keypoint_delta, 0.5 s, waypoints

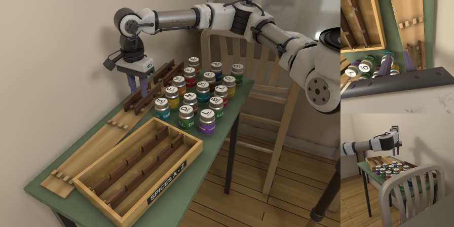R -132 451 691, -1 100 1, -85 -1 53, 32. Base. Camera 585, -4 62 78, 100 7 0

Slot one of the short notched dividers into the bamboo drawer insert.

R504514600503500503501500499
